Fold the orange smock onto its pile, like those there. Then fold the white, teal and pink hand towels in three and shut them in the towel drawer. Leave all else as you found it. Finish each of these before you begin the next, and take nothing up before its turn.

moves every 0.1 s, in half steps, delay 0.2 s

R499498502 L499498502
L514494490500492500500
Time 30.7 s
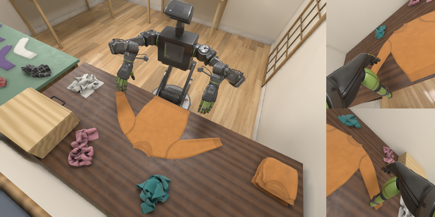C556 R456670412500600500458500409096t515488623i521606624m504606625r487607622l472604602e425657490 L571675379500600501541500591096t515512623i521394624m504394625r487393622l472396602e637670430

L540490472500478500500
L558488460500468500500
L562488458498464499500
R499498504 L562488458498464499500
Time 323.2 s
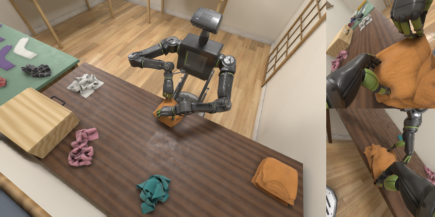C556 R524711422500600500504500400000t514544625i522551626m505553628r487547621l473549609e458678484 L518713378500600500591500458084t515503625i521404626m504405625r488410622l473408608e607685386

R500508500
hold
R502502501
hold
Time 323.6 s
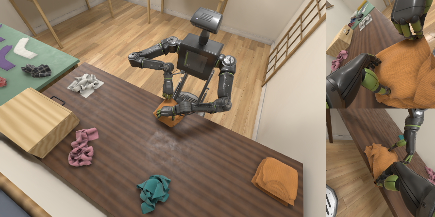C556 R524713422501600500505500400000t514544625i522551626m505553628r487547621l473549609e458679485 L518713378500600500591500458084t515503625i521404626m504405625r488410622l473408608e607685386

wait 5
Rt506538479i497480490m500487492r500503501l499502500
Rt503513493i499497497m499502497r500509501l498511501
Rt501485499i501517500m500514498r499519501l497522501
Rt501476500i500521500m501517499r500520500l500520500
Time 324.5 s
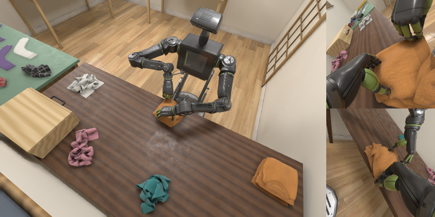C556 R524713422501600500505500400000t514545625i522551626m503554627r487548622l472550609e458679485 L518713378500600500591500458084t515503625i521404626m504405625r488410622l473408608e607685386

Rt502471500i499522499m501517499
Rt500482500i499513499r501510499l501508499
Rt500494500i499504500m500504500r501506500l501505499
hold
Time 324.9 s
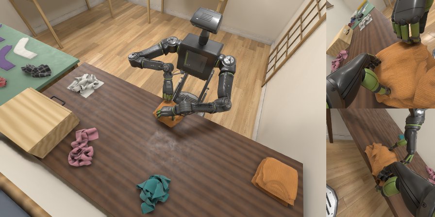C556 R524714422501600500505500400029t515526625i522570626m504570626r487567622l471571610e458679485 L518713378500600500591500458084t515503625i521404626m504405625r488410622l473408608e607685386

Rt500502500i500498500
hold
Ri500499500
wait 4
R502498501
hold
hold
R502494501t500499500i500502500m500501500r500502500l500502500 L502498501
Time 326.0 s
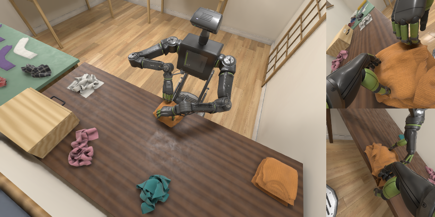C556 R524714422501600500505500400038t515520624i521573625m504574625r488573622l472576609e458679485 L518713378500600500591500459084t515503625i521404626m504405625r488410622l473408608e607685386

R500478500499498502500t500487500i500514500m500513500r500514500l500513500 L502480501t500490501i500505500m500503500
R499462502499496502500t500476500i500524500m500521500r500524500l500522497e495474497 L504460501t501474501i500514501m500508500
R497454500500496500500m500521500e495466497 L507450500t502458496i500522500m500512499
R496454499500494500500r500513499 L513450499500498500500t503458492i500522499m500513499r500502500l500502501
R492464494500488500500 L521458498500488500500t503463485i500526494m500519497r500509500l500508501
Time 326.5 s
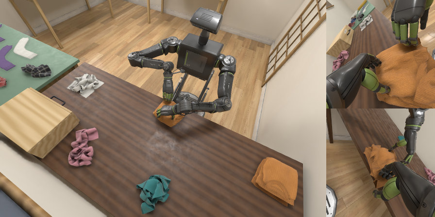C556 R524708422500600500507500400070t515505625i521591626m504589626r488590622l472593608e457675484 L518708378500600500591500459062t515488626i521412627m504410625r488410622l473408608e607682385

R487474491500484500500 L530470497500478500500t503473485i499526492m500524496r500520500l500520501
R482478487499482502500 L536478494502476501500t498517506i500503501m500502501r500508500l500506500
R489486492499486502500 L525486496502484501500i500495503m500501502r500509500l500511500
L510494500500494500500i501495503m500500503r500506500l500505500
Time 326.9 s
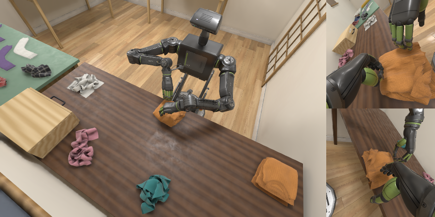C556 R522702420500600500514500401086t515496624i521597625m504597626r488598621l472598606e456672486 L522701377500600500594500467000t518447614i521439622m504429623r488418622l473417609e611680384

Lt499510503m500504501r500511500l500511500
Lm500505500r500506500l500505500
R502498501 Lr500504500l500504500
hold
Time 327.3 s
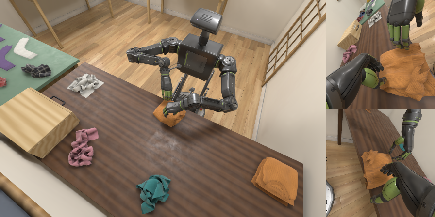C556 R520700419499600499521500402086t515496624i521597625m504597626r488598621l472598606e455671487 L525699377500600500596500473023t515472625i521435626m504433625r488432622l472430609e615680383

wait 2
R502500501
R502502501
R502504501
R502504501
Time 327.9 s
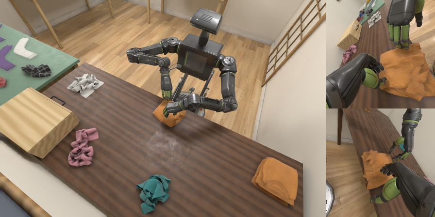C556 R520700419499600499520500402086t515496624i521597625m504597626r488598621l472598606e455671487 L525699377500600500596500473023t515472625i521435626m504435625r488434622l472432609e614680383

R502504501
R502502501
R500502503
R500504503
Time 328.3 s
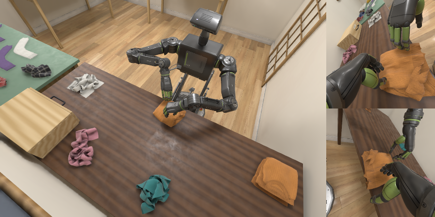C556 R520702419499600500520500402086t515496624i521597625m504597626r488598621l472598606e455672487 L525699377500600500596500473023t515472625i521435626m504435625r488434622l472432609e614680383

R502504501
hold
hold
R490486493500488500500 L530488497500486500500t500502500i500498500m500498500r500498500l500498500
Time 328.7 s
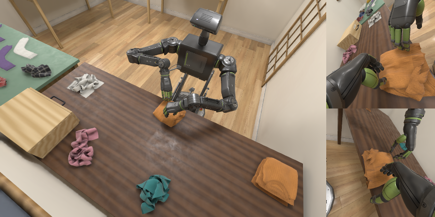C556 R520703419499600499520500402086t515496624i521597625m504597626r488598621l472598606e455673488 L525699377500600500596500473023t515472625i521435626m504435625r488434622l472432609e614680383

R480472486500478500500 L555480492500472500500t500514500i500486500m500486500r500486500l500486500
R478466479500476500500 L565476492500466500500t500518500i500481500m500483500r500485500l500482500
R479472475501474498500 L558480497500468500500m500484500
R479480468501472498500 L548486502500474500500r500492499
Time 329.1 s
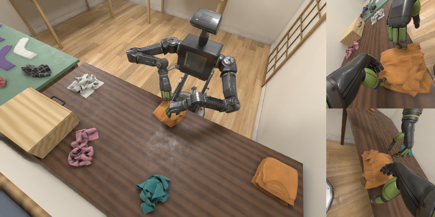C556 R518700418499600500528500404086t515496624i521597625m504597626r488598621l472598606e455672489 L531697376500600500599500483029t515475625i521432626m504431625r488430622l472429610e621680383

R482488460500472500500 L536492508500480500500l500498500
R487494453499470502500 L531496512500482500500
R487498449498470499500 L528498515501482498500
R489500450498470499500 L527498517501482498500
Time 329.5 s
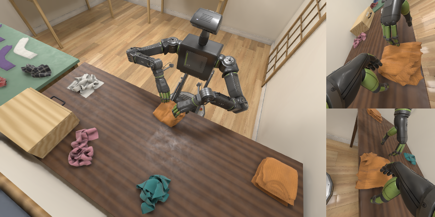C556 R513696411500600500547500412086t515496624i521597625m504597626r488598621l472598606e455671487 L541694376499600500600501503059t515490625i521416626m504416625r488416622l472414609e632680383

R489500450499470502500 L524498517500482500500
R492498450499470502500 L523500519500482500500
R496500450500472500500 L518502520500482500500
R504506454500478500500 L509504519500486500500
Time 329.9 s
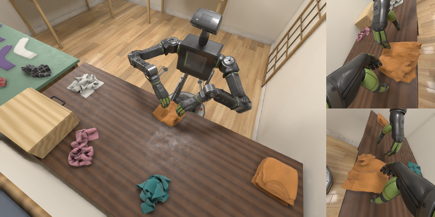C556 R511696399500600500566500425086t515496624i521597625m504597626r488598621l472598606e459672478 L547694379500600500598500517060t515490625i521416626m504416625r488415621l472413610e638680384

R513510455499486502500 L499508522500492500500
R518512454499488502500 L493510524500494500500
R521512456497490500500 L490512525500494500500
R522514459498490499500 L490512525500494500500
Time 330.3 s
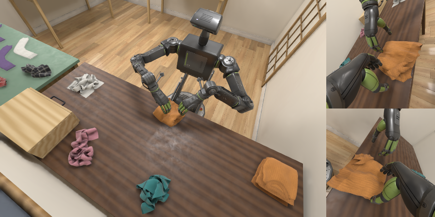C556 R512698387500600501578500438086t515496624i521597625m504597626r488598621l472598606e467673465 L548696384500600500596501528060t515490625i521416626m504416625r488415621l472413610e640681384

R520516465500490500500 L490510520500494500500
R514518478e521500478 L494508515
R507522487e509502491 L496508509
R502524497 L498506506
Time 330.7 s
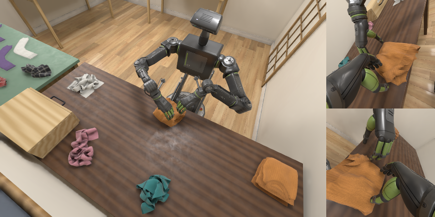C556 R516702379500600501583500444086t515496624i521597625m504597626r488598621l472598606e474673458 L546699388499600500595501532060t515490625i521416626m504416625r488415621l472413610e638683384

R502526501 L500506503
R500526503 L502506501
R499524502 L499504502
R499514502 L499502502
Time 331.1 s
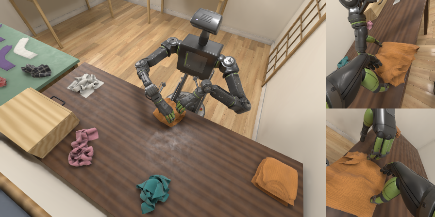C556 R517707377500600500583500444086t515496624i521597625m504597626r488598621l472598606e474676458 L546701388500600500595500532060t515490625i521416626m504416625r488415621l472413610e638684384

hold
hold
hold
hold
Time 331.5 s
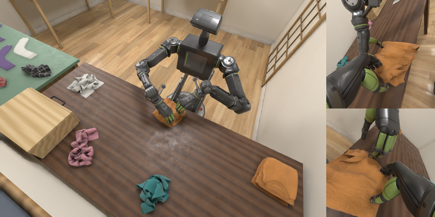C556 R517710377500600500583500444086t515496624i521597625m504597626r488598621l472598606e474677458 L546702388500600500595500532060t515490625i521416626m504416625r488415621l472413610e638684385

Rt499500501
R498500503
Rm500501499
Rt500501500
Rt500502500i500498500m500499500r500494500l500496502
Rt500508501i500495501m500497501
Rt500513501i500492501m500495500r500494500l500496502
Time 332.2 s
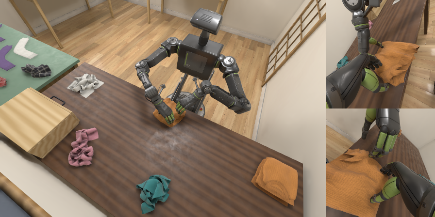C556 R516710377500600500583500444086t515497625i521597625m504598625r488597621l472597606e474677459 L546702388499600500595500532060t515490625i521416626m504416625r488415621l472413610e638684385

Rt500510501i500494501m500496500
Rt500503500i500497500m500498500r500498500l500498501
Rm500499501r500497500l500497501
Rt500496499m500499500
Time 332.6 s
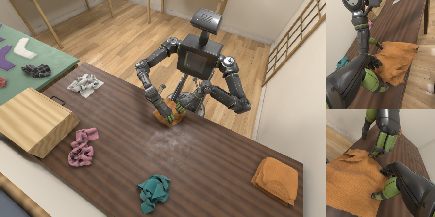C556 R516710377500600500583500444072t515506626i521592626m504594625r488591621l472593608e474677459 L546702388499600500595501532060t515490625i521416626m504416625r488415621l472413610e638684385

R500500503t500496499
R500502503t500496499
R499502502r500498500l500499500
hold
R499502502
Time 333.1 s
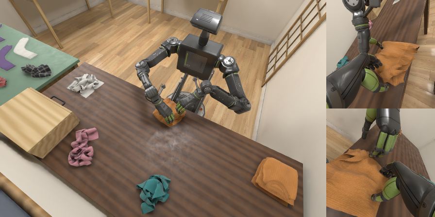C556 R517710377500600500583500444075t515502625i521592626m504593625r488589621l472590609e474677459 L546702388499600500595501532060t515490625i521416626m504416625r488415621l472413610e638684385

Rt500499500
hold
R500500503
R500502503
Rt500499500
hold
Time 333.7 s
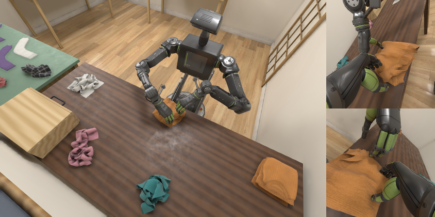C556 R517711377500600500583500444077t515501625i521592626m504593625r488588621l472589609e474677459 L546702388499600500595501532060t515490625i521416626m504416625r488415621l472413610e638684385

hold
hold
L499510502
R499502502 L497522500
L497526500
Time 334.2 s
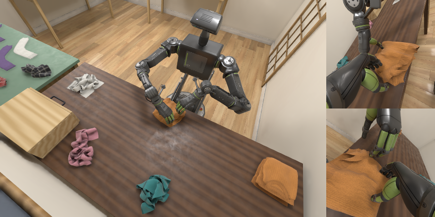C556 R517711377500600500583500444077t515500625i521592626m504593625r488588621l472589609e474678459 L546702388499600500595501532060t515490625i521416626m504416625r488415621l472413610e638685385

L497526500500500497500
L497528500
R498502503 L499526502
L505514506
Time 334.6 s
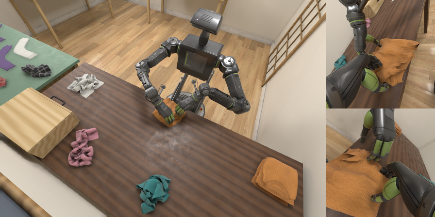C556 R517711377500600500583500444077t515500625i521592626m504593625r488587621l472589609e474678459 L545708388501600500595499532060t515490625i521416626m504416625r488415621l472413610e638687385

L512504514
R500502503 L514498518
L516498516
L514496515
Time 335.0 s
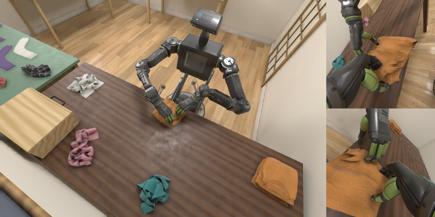C556 R516711377500600500583500444077t515500625i521592626m504593625r488587621l472589609e474678459 L547711390501600500595499532060t515490625i521416626m504416625r488415621l472413610e640689386

L512496514e512492501
L510496514
R499504502 L510496514
L511498513
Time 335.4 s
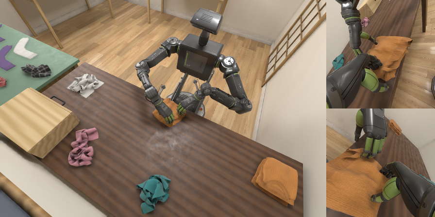C556 R517711377500600500583500444077t515500625i521592626m504593625r488587621l472589609e474678459 L550710393501600500595500532060t515490625i521416626m504416625r488415621l472413610e643688387

L511498513
hold
L502498504
hold
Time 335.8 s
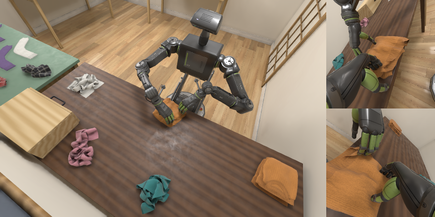C556 R517712377500600500583500444077t515500625i521592626m504593625r488587621l472589609e474678459 L552710395501600500595499532060t515490625i521416626m504416625r488415621l472413610e645688387

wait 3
L504498508
L509500511
L511500515
L511500515
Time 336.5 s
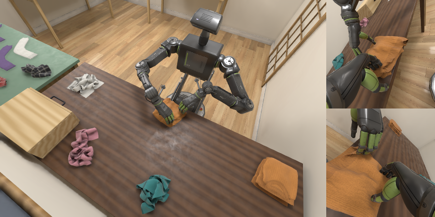C556 R517712377501600500583500444077t515500625i521592626m504593625r488587621l472589609e474678459 L553711396501600500595499532060t515490625i521416626m504416625r488415621l472413610e646688387

L511502515
L512502514499502502500
L511502515
L511500515500500500500
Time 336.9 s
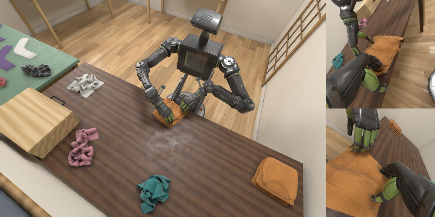C556 R517712377500600500583500444077t515500625i521592626m504593625r488587621l472589609e474678459 L555711399500600500595500532060t515490625i521416626m504416625r488415621l472413610e647688388

L511502515
L508502516
L508502516
L510500517
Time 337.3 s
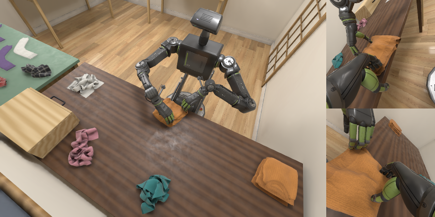C556 R517712377500600500583500444077t515500625i521592626m504593625r488587621l472589609e474678459 L558712402500600500595500532060t515490625i521416626m504416625r488415621l472413610e650688389

L512500518
L510502517
L510502517
L510502517
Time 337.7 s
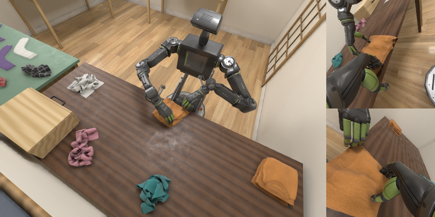C556 R517712377500600500583500444077t515500625i521592626m504593625r488587621l472589609e474678459 L560713405500600500595500532060t515490625i521416626m504416625r488415621l472413610e652689390

L506500512
hold
hold
hold
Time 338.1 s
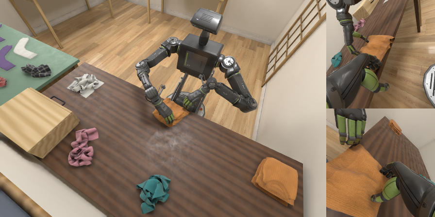C556 R517712377500600500583500444077t515500625i521592626m504593625r488587621l472589609e474678459 L562713408500600500595500532060t515490625i521416626m504416625r488415621l472413610e653689390

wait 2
L501478498
L503456492
L502448487
L501452478
L500456463
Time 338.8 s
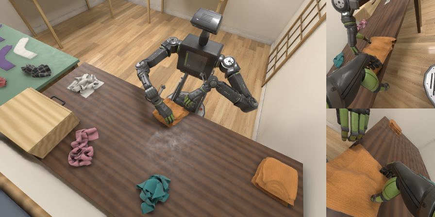C556 R517712377500600500583500444077t515500625i521592626m504593625r488587621l472589609e474678459 L562707406500600500595500532060t515490625i521416626m504416625r488415621l472413610e652687389

L498460447
L498466437
L496468433
L496466430
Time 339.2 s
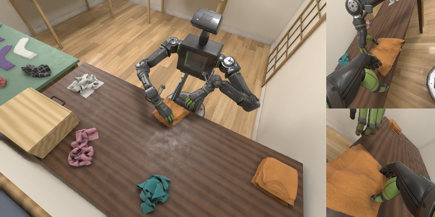C556 R517712377500600500583500444077t515500625i521592626m504593625r488587621l472589609e474678459 L562698395500600500595500532060t515490625i521416626m504416625r488415621l472413610e653681388

L495468435
L497480459
hold
hold
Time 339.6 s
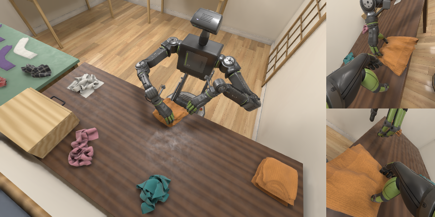C556 R517712377500600500583500444077t515500625i521592626m504593625r488587621l472589609e474678459 L561692382500600500595500532060t515490625i521416626m504416625r488415621l472413610e652679387

hold
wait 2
L498500503
hold
hold
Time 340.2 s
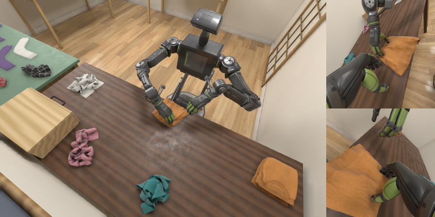C556 R517712377500600500583500444077t515500625i521592626m504593625r488587621l472589609e474678459 L561692382500600500595500532060t515490625i521416626m504416625r488415621l472413610e652678387

L499498502
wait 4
R498498503 L499498502500498500500t500501500i500499500m500499500r500499500l500499500
R498476503 L494496498500494500500t500505500i500495500m500495500r500495500l501498500
R497452505 L489496492500492500500
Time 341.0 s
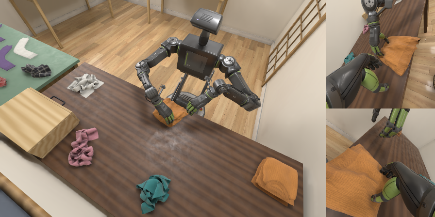C556 R517711377500600500583500444077t515500625i521592626m504593625r488587621l472589609e474678459 L561692382500600500595500532060t515491625i521416626m504415625r488415621l472413610e651679387

R494442508499500502500 L483496490500492500500l500496499
R488444516499502502500 L479496492500490500500
R474452533500514500500t500496499i500506499m500505500r500511500l500507498 L470496493502486497500
R459464547500526500500 L462498495503484495500
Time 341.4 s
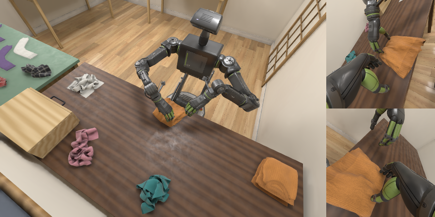C556 R515702378500600500582500443077t515500625i521592626m504593625r488587621l472589609e473674459 L558692379500600500593500537069t515495625i521411626m504411625r488411621l472410609e649678386

R468480534500520500500t500497500l500506498 L471498499501490496500
R490492515l500503499
R503498502 L503498500500498500500
hold
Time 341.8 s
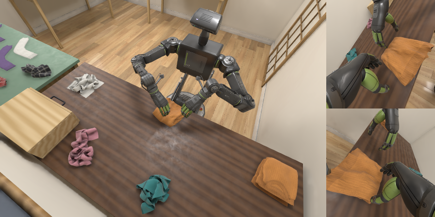C556 R509696385500600500574500433086t515496624i521597625m504597625r488598621l472596607e466672466 L552692379503600502589497545069t515495625i521411626m504411625r488410621l472408608e641677384

hold
hold
R475488529500514500500 L477498501502492497500
R450480556500530500500 L455498497502486494500
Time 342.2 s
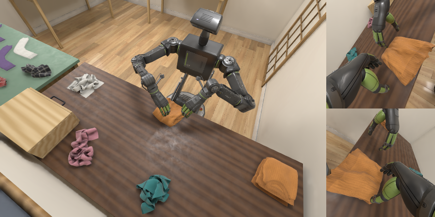C556 R509696385499600500575501433086t515497625i521597625m504597625r488598621l472597606e466672466 L553692378503600502589497546069t515495625i521411626m504411625r488410621l472408608e641677384

R438476569498536499500 L442496498502484494500
R441478569498534499500 L444498496503482492500
R445476564500534500500 L445498495503482492500
R451478561503534500500 L447500494502482494500
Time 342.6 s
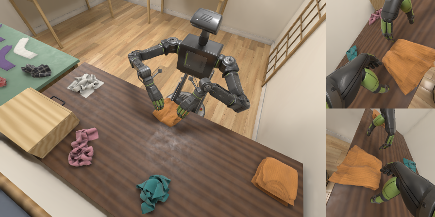C556 R499693396500600499559500419086t515497625i521597625m504597625r488598621l472597606e459671478 L544692377506600505584492554070t515495625i521411626m504411625r488410621l472408608e631676382

R459480557500532500500 L447502494503484495500
R466484554500530500500 L446506496506486495500
R471486551500528500500e487486560 L446508496506486495500
R475486549502528501500 L447508494505486493500
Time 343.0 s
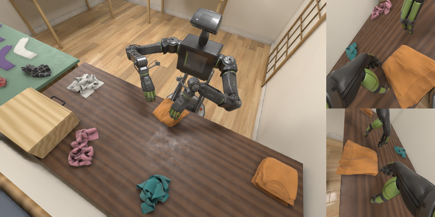C556 R489689409500600499537499407086t515497625i521597625m504597625r488598621l472597606e453669494 L532693376511599509575486564070t515495625i521411626m504411625r488410621l472408608e616673382

R478486548502528501500 L449508496505486493500
R478486548500528500500 L449508496506486495500
R476486547500528500500 L447508494506486495500
R479488544502526501500 L450508494505488496500
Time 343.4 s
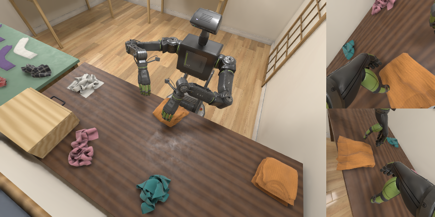C556 R482686421500600499514499401086t515497625i521597625m504597625r488598621l472597606e450666509 L519695375515597516566477571070t515495625i521411626m504411625r488410621l472408608e599670386

R487492528502518501500 L470504498502492497500
hold
R504496501500500500500
hold
